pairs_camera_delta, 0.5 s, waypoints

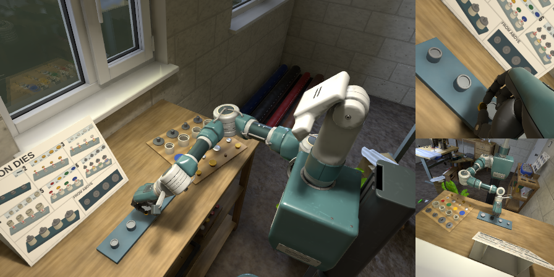R -211 255 968, -6 76 64, -95 -23 19, 4, tips 18 33 106, 18 59 108, 6 45 62, -10 43 56, -22 42 51. Base. Camera 889, 6 -76 -65

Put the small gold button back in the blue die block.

position x=-76 y=+54 z=-69 rotation rx=+0.6 ry=-9.8 rz=-7.8 grip=-4 thumb thumb_x=+0 thumb_y=+5 thumb_z=-3 index index_x=+1 index_y=-7 index_z=-4 middle middle_x=+0 middle_y=-1 middle_z=+1 ring ring_x=+0 ring_y=-1 ring_z=+0 little little_x=+0 little_y=+0 little_z=+0 | base forward=+0 left=+0 turn_left=+0.0
